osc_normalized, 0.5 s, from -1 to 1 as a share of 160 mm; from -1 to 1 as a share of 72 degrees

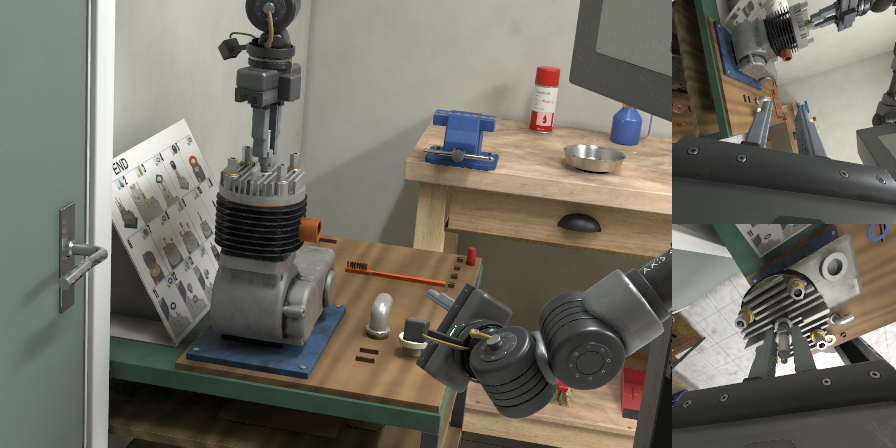R 632 -172 1135, 0 0 -100, -73 -68 0, 19. L 536 224 1031, 1 -100 -9, -53 -8 84, 30. Base. Camera 1110 1360 1542, -35 -89 -31, -94 34 8

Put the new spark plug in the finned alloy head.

[0.003, 0.000, -0.045, 0.000, 0.000, 0.000, 0.99, 0.000, 0.000, 0.000, 0.000, 0.000, 0.000, 0.46, 0.000, 0.000, 0.000]
